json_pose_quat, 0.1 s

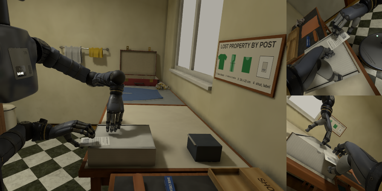R 374 -54 84, 74 11 -67, 66 10 74, 52, tips 15 13 124, 21 80 125, 4 80 125, -13 81 122, -28 83 109. L 450 70 105, -13 17 -98, -9 98 18, 79, tips 15 0 124, 21 -94 126, 4 -94 125, -12 -94 121, -27 -94 108. Base. Camera 556 -754 442, 5 97 -23, 100 -4 5
{"right": {"position": [0.374, -0.054, 0.084], "rotation": [0.265, 0.594, 0.693, 0.310], "gripper": 0.052, "thumb": [0.015, 0.013, 0.124], "index": [0.021, 0.080, 0.125], "middle": [0.004, 0.080, 0.125], "ring": [-0.013, 0.081, 0.122], "little": [-0.028, 0.083, 0.109]}, "left": {"position": [0.450, 0.070, 0.105], "rotation": [0.059, 0.053, -0.993, -0.088], "gripper": 0.079, "thumb": [0.015, 0.000, 0.124], "index": [0.021, -0.094, 0.126], "middle": [0.004, -0.094, 0.125], "ring": [-0.012, -0.094, 0.121], "little": [-0.027, -0.094, 0.108]}, "base": [0.000, 0.000, 0.000]}

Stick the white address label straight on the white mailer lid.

{"right": {"position": [0.373, -0.054, 0.084], "rotation": [0.269, 0.583, 0.697, 0.320], "ring": [-0.013, 0.080, 0.122]}, "left": {"position": [0.447, 0.070, 0.101], "ring": [-0.012, -0.093, 0.122], "little": [-0.028, -0.095, 0.107]}, "base": [0.000, 0.000, 0.001]}
